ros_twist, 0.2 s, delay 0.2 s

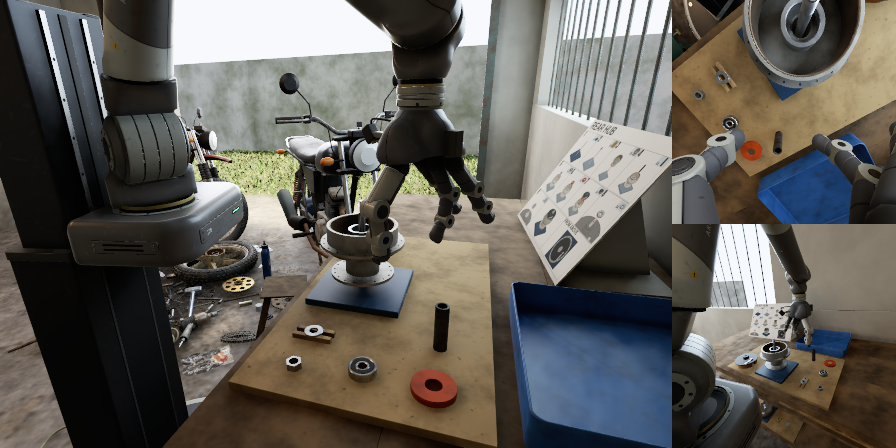R 512 -109 158, -1 0 -100, 73 68 0, 85, tips 0 -62 176, 30 124 157, 0 46 176, -30 124 157. Camera 475 -635 361, -13 93 -33, 99 13 -3

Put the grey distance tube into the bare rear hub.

twist: {linear: {x: 0.060, y: -0.079, z: -0.066}, angular: {x: 0.01, y: 0.00, z: 0.37}}
gripper: {position: 0.052}
thumb: {thumb_x: 0.000, thumb_y: 0.029, thumb_z: -0.017}
index: {index_x: 0.000, index_y: 0.000, index_z: 0.000}
middle: {middle_x: 0.000, middle_y: -0.036, middle_z: -0.005}
ring: {ring_x: 0.000, ring_y: 0.000, ring_z: 0.000}
